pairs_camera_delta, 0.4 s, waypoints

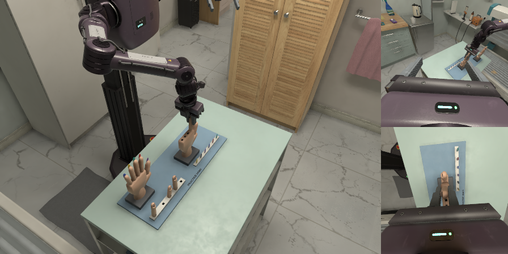R 4 -27 1293, 10 59 81, 84 39 -38, 17. L 151 -528 1342, 22 92 -33, -96 15 -21, 110. Base. Camera 1107, 0 -70 -71

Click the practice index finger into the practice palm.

R: position x=+1 y=+4 z=+3 rotation rx=+0.0 ry=-0.2 rz=-0.3 grip=-17 | L: position x=+1 y=+0 z=+0 | base forward=+0 left=+0 turn_left=+0.0
